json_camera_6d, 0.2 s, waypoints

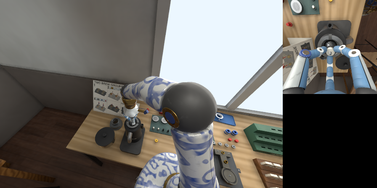R -59 164 672, 1 69 72, -69 52 -50, 22, tips 0 -18 146, 17 10 146, -17 10 146. Base. Camera 845, 0 -70 -71
{"arm": {"position": [-0.059, 0.164, 0.672], "rotation": [0.719, 0.496, -0.486, -0.695, 0.520, -0.496], "gripper": 0.022, "thumb": [0.000, -0.018, 0.146], "index": [0.017, 0.010, 0.146], "middle": [-0.017, 0.010, 0.146]}, "base": [0.000, 0.000, 0.000]}

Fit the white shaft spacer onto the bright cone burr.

{"arm": {"position": [-0.059, 0.154, 0.661], "rotation": [0.719, 0.497, -0.486, -0.695, 0.520, -0.496], "gripper": 0.026, "thumb": [0.000, -0.020, 0.146], "index": [0.019, 0.011, 0.146], "middle": [-0.016, 0.010, 0.146]}, "base": [0.000, 0.000, 0.000]}
